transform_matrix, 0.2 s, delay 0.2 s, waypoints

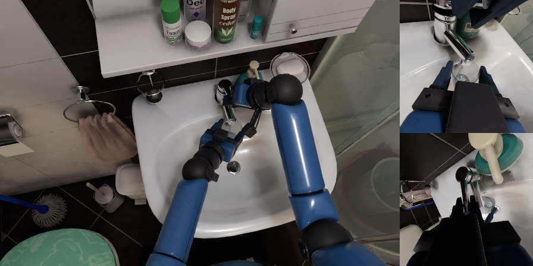R 656 -136 110, 40 34 -85, -17 -88 -43, 18. L 616 -136 9, 62 -59 -52, -63 -77 13, 63. Camera 281 34 916, 35 -8 -93, -21 -98 0
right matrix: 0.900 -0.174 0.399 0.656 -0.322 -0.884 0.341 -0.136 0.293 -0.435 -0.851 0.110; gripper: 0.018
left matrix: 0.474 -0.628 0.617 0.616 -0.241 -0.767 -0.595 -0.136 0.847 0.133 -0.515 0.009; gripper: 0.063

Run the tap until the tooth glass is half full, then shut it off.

right matrix: 0.898 -0.171 0.406 0.658 -0.322 -0.883 0.341 -0.136 0.300 -0.437 -0.848 0.109; gripper: 0.000
left matrix: 0.474 -0.628 0.617 0.616 -0.241 -0.767 -0.595 -0.135 0.847 0.133 -0.515 0.009; gripper: 0.047
